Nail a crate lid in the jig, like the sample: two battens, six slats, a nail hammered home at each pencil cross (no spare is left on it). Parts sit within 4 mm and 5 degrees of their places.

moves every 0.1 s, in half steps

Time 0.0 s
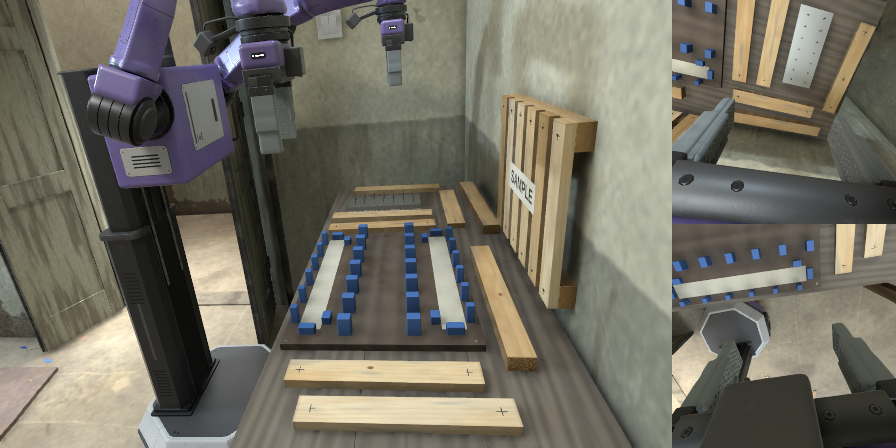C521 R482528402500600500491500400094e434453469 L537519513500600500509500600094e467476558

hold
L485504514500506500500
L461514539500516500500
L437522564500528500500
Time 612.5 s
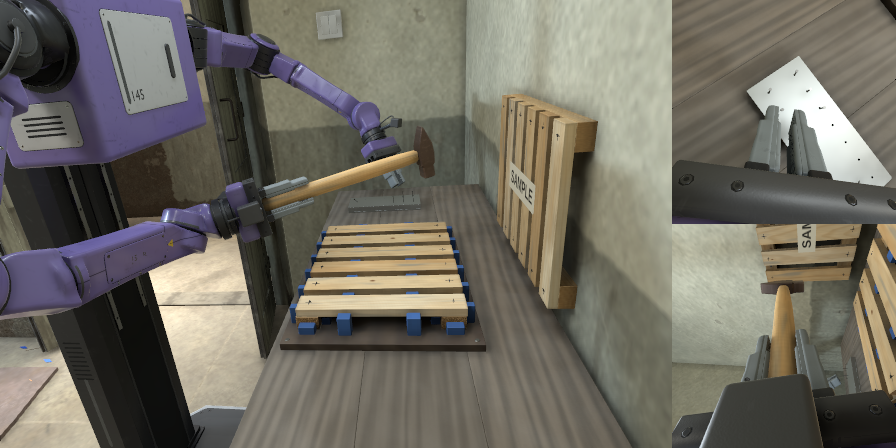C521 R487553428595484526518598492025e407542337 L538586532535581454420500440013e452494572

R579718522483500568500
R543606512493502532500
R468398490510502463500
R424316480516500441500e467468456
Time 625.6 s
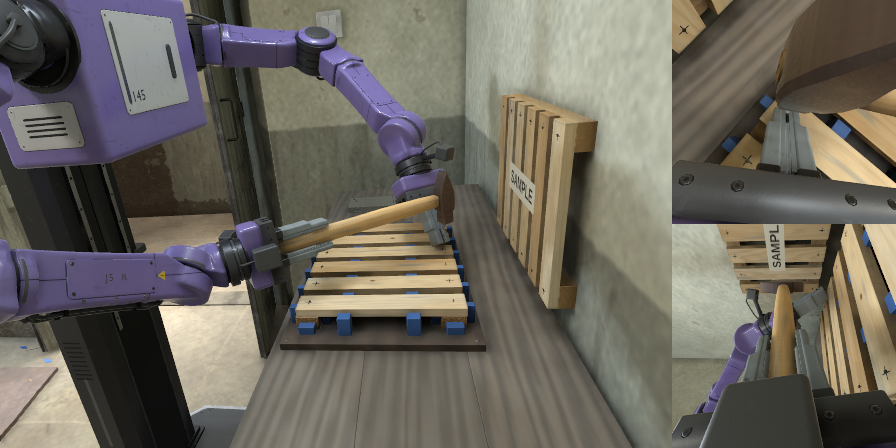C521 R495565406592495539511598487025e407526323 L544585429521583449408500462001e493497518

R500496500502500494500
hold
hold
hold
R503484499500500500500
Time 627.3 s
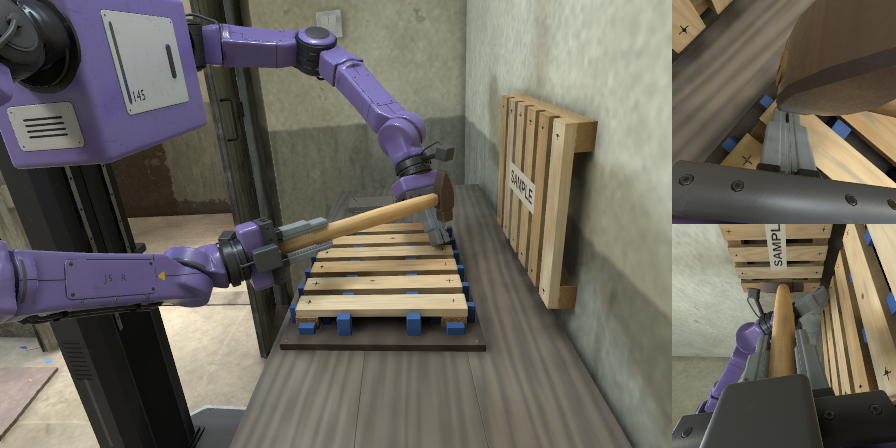C521 R495565406591494540512598487025e406526323 L544585429521583449408500462001e493497518

hold
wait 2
R503484502497502501500
R503472502495502507500
R503472502
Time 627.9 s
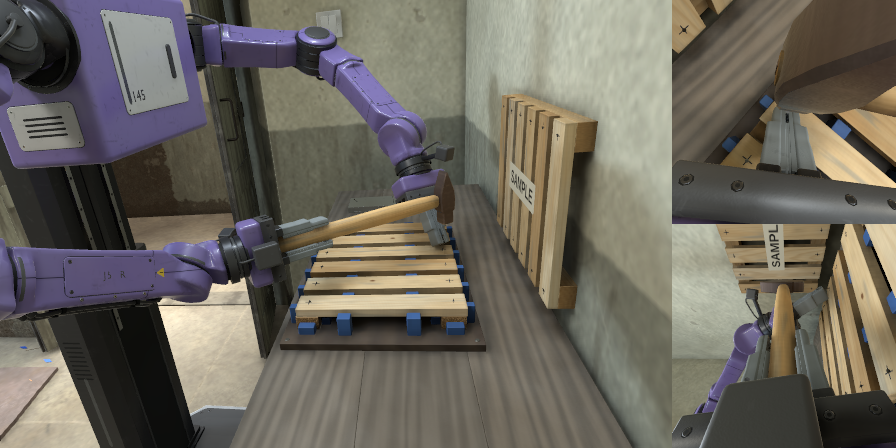C521 R495564407592498539509599486025e406525322 L544585429521583449408500462001e493497518

R502490501
R502552504
R499600504502500494500e506552533
R499548504e500526514
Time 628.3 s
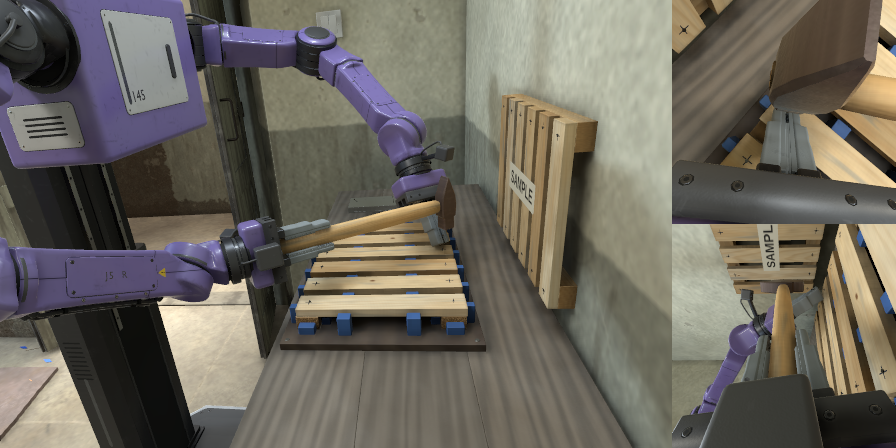C521 R495568407592498539508599485025e407527323 L544585429521583449408500462001e493497518

R498460499e491480484
R499432497501500496500e489470478
R498454496506498485500
R498488499
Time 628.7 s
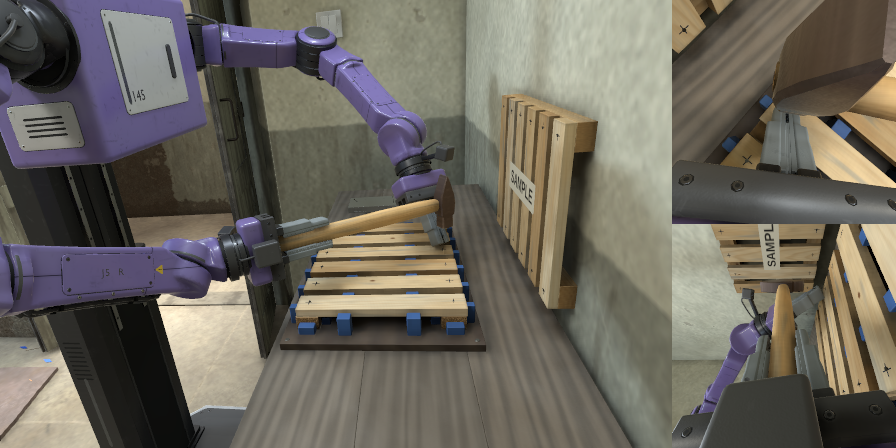C521 R495564407592497540510598485025e406525322 L544585429521583449408500462001e493497518

hold
R500502500
hold
hold
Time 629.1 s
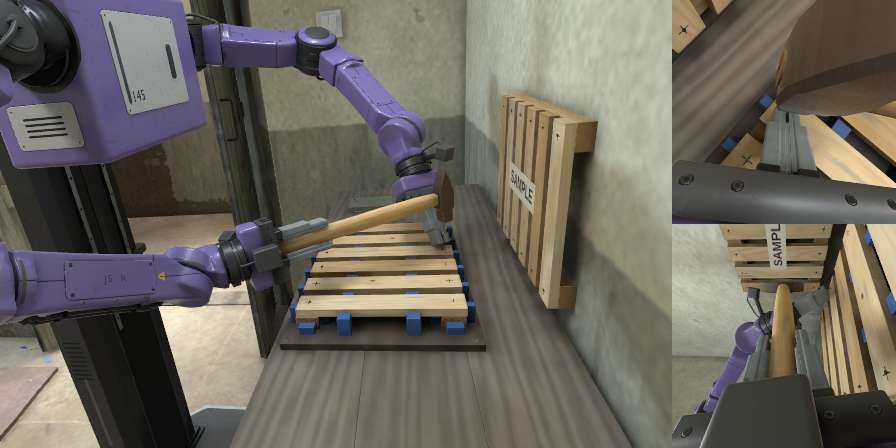C521 R495565407591494540513598487025e406526323 L544585429521583449408500462001e493497518

hold
R496470517505508489500 L500506500502500501512
R491442535510516482500 L498502503
R485418550514522476500 L488480521
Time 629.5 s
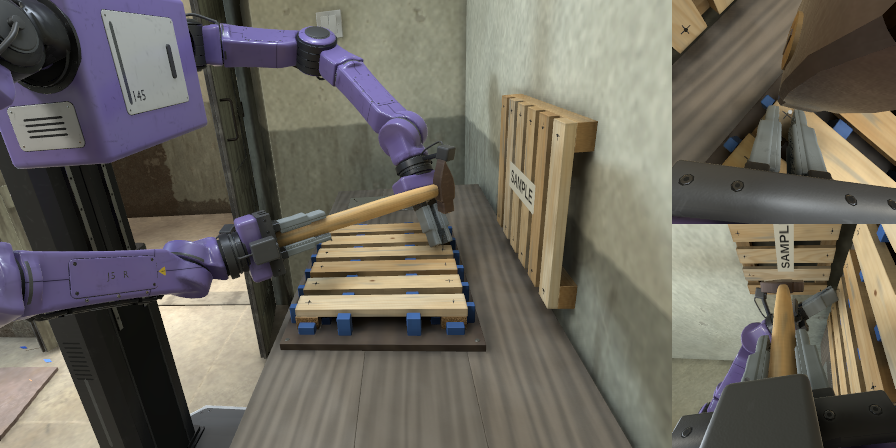C521 R494560409593489535516598488025e406528324 L544585429521584450408500462013e493497518

R483414554515522474500 L477454545
R487432540 L468438572
R493454524 L461438585
L468460568
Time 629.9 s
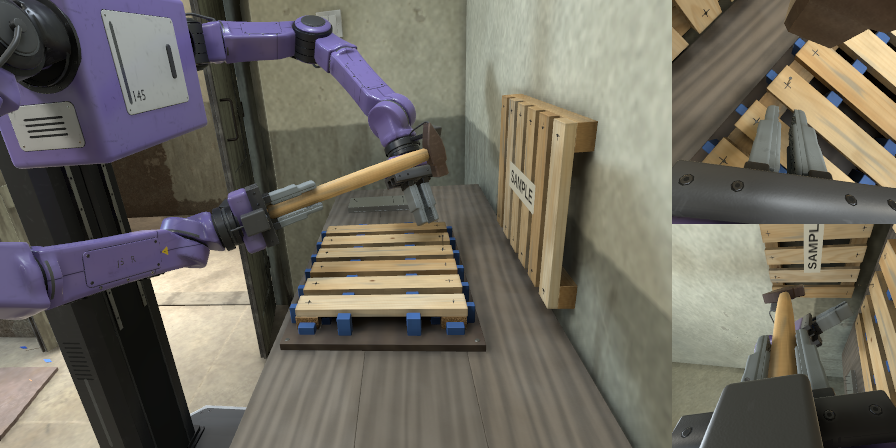C521 R492551415594481527522597491025e406534329 L540576440521584450408500462013e491490528

hold
R501496498502502494500
L498496503
hold
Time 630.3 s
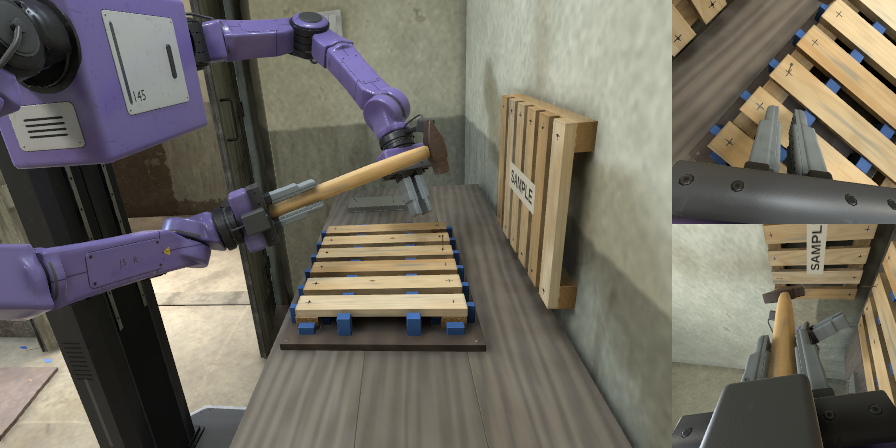C521 R492551415595480526523597491025e406535329 L538575443521584450408500462013e489488533

hold
R501482496523498494500
R502470489542498495500
R503468488542498495500
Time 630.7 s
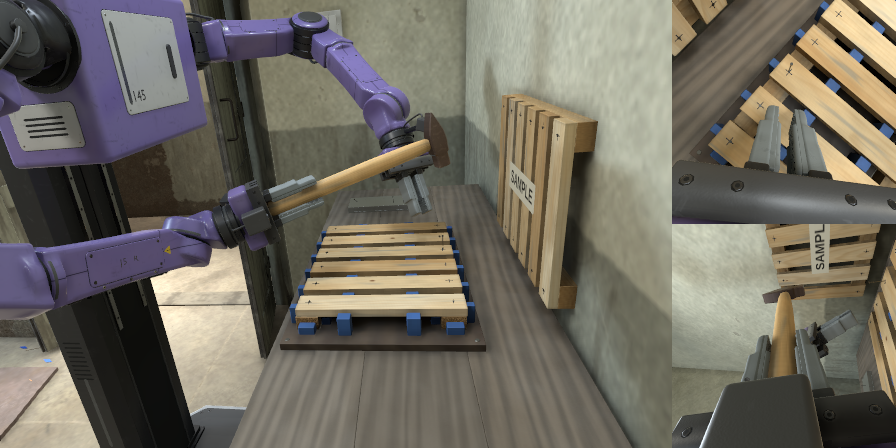C521 R493548414594477524523597503025e406535329 L538575443521584450408500462013e489487534

R501502491527500504500 L498500499
R498638496501500542500e487514513
R494742498485500572500e487526523
R496628499491500535500e490514510
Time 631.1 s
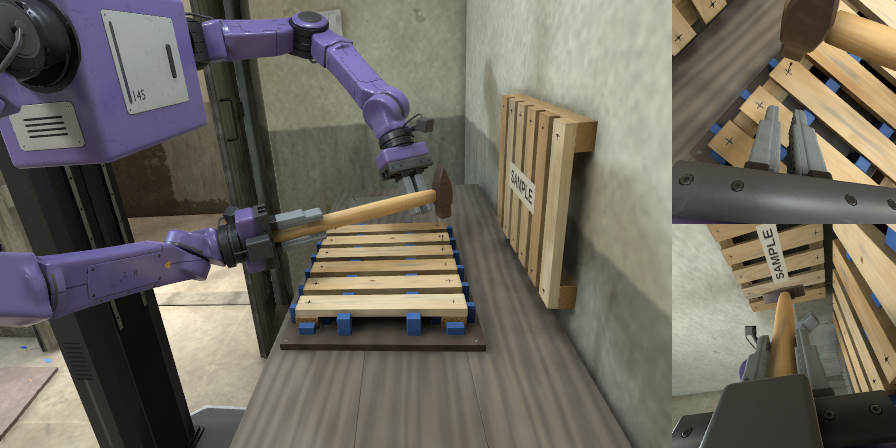C521 R493569414597500523499600505026e404537331 L538575443521584450408500462013e489487533

R497426501506500473500e499496494
R497344501512500455500
R502360501
hold
